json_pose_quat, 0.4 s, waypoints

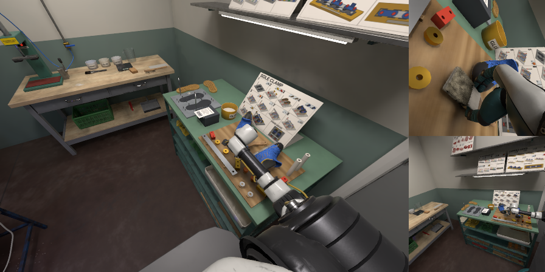R 449 -519 38, -9 -34 -93, 93 -36 4, 44, tips 15 14 124, 24 73 126, 5 71 124, -10 43 56, -22 42 51. Base. Head -30 45. Camera 61 -42 670, 61 -35 -71, -50 -87 0
{"arm": {"position": [0.449, -0.519, 0.038], "rotation": [0.117, 0.812, 0.555, -0.138], "gripper": 0.044, "thumb": [0.015, 0.014, 0.124], "index": [0.024, 0.073, 0.126], "middle": [0.005, 0.071, 0.124], "ring": [-0.010, 0.043, 0.056], "little": [-0.022, 0.042, 0.051]}, "base": [0.000, 0.000, 0.000], "head": [-0.524, 0.785]}

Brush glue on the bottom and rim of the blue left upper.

{"arm": {"position": [0.449, -0.521, 0.037], "rotation": [0.109, 0.814, 0.553, -0.142], "gripper": 0.029, "thumb": [0.017, 0.046, 0.116], "index": [0.023, 0.057, 0.122], "middle": [0.005, 0.060, 0.121], "ring": [-0.010, 0.042, 0.056]}, "head": [-0.522, 0.784]}
